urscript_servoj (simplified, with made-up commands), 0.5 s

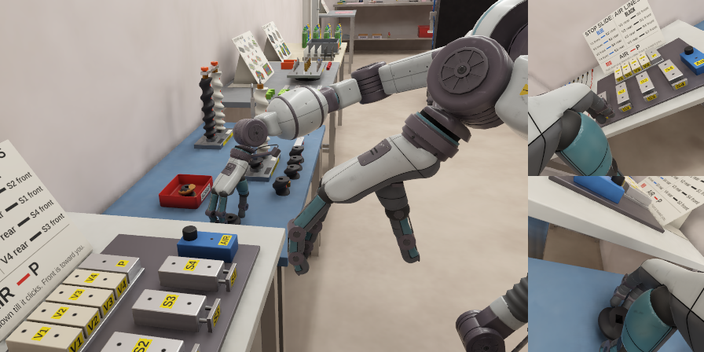R joints 83 57 -70 89 86 -45 -24, 769 -303 32, -1 0 -100, 67 74 0, 56, tips 22 19 153, 33 96 154, 9 97 154. L joints 76 87 -38 140 66 -75 54, 543 345 329, 0 0 -100, -100 0 0, 119, tips 22 14 152, 30 -130 154, 6 -130 154. Torso joints 421. Base. Camera 650 850 664, 2 -92 -40, -100 0 -4
right: servoj([1.4540, 0.9944, -1.2208, 1.5604, 1.5000, -0.7880, -0.4172])
right: rq_move(134)
right: set_thumb([0.022, 0.019, 0.153])
right: set_index([0.033, 0.096, 0.154])
right: set_middle([0.009, 0.097, 0.154])
left: servoj([1.3239, 1.5181, -0.6650, 2.4347, 1.1573, -1.3081, 0.9396])
left: rq_move(0)
left: set_thumb([0.022, 0.014, 0.152])
left: set_index([0.030, -0.130, 0.154])
left: set_middle([0.006, -0.130, 0.154])
set_torso([0.421])
set_base([0.000, 0.000, 0.0000])

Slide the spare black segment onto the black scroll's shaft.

right: rq_move(167)
right: set_thumb([0.021, 0.027, 0.153])
right: set_index([0.033, 0.087, 0.154])
right: set_middle([0.009, 0.086, 0.154])
set_base([0.000, 0.000, 0.0001])
